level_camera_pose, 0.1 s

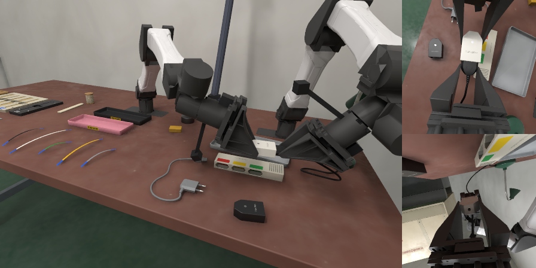R 127 237 444, 94 30 -19, 20 -1 98, 39. L 192 227 429, -59 79 17, 27 -1 96, 34. Camera 1135, 2 42 91, 100 -4 0
R532559361594530481520499598039 L548557357441579517527499596034

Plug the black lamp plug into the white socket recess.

R532559361594530482519499598029 L548557357441579517526499597024
